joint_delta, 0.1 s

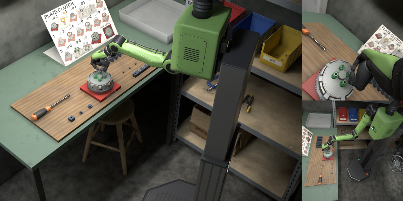R joints 15 5 83 -61 9, 574 -207 966, 0 0 -100, 99 -15 0, 0, tips 18 35 107, 19 54 109, 7 45 70, -10 42 62. Torso joints 928. Base. Camera -223 1238 2317, 24 -68 -69, -93 -37 4

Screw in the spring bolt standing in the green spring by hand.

R499500500501500504t502497499i499505499m500500499r500500499 B500500500
